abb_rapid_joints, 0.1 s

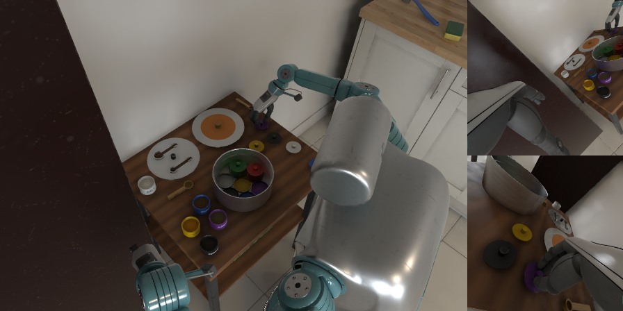R joints 54 61 -41 74 100 -67 -60, 547 -407 29, 0 -1 -100, 54 84 0, 16, tips 15 31 124, 24 62 125, 7 62 125. L joints 73 96 -20 126 107 -84 17, 386 360 338, 0 0 -100, -94 34 0, 96, tips 15 12 123, 21 -106 124, 4 -106 125. Torso joints 205. Base. Camera 103 508 1116, 32 -52 -79, -85 -53 0
T_ROB_R: MoveAbsJ [54.4,61.0,-41.5,74.2,99.7,-67.0,-60.2], vmax, fine, tool0;
T_ROB_R: g_MoveTo 15.7;
T_ROB_R: Set_thumb [15.2,31.4,124.3];
T_ROB_R: Set_index [23.6,62.3,125.3];
T_ROB_R: Set_middle [6.6,61.8,125.2];
T_ROB_L: MoveAbsJ [72.9,95.7,-20.5,126.2,106.5,-83.9,17.3], vmax, fine, tool0;
T_ROB_L: g_MoveTo 96.0;
T_ROB_L: Set_thumb [15.2,12.0,123.1];
T_ROB_L: Set_index [21.2,-105.7,124.2];
T_ROB_L: Set_middle [4.1,-106.2,125.3];
Set_torso [205.2];
Set_base [0.0,0.0,0.0];

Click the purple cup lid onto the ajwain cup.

T_ROB_R: MoveAbsJ [54.1,60.5,-41.5,73.6,99.5,-66.5,-60.7], vmax, fine, tool0;
T_ROB_R: g_MoveTo 7.4;
T_ROB_R: Set_thumb [15.2,35.4,124.3];
T_ROB_R: Set_index [23.6,57.3,125.3];
T_ROB_R: Set_middle [6.6,56.7,125.2];
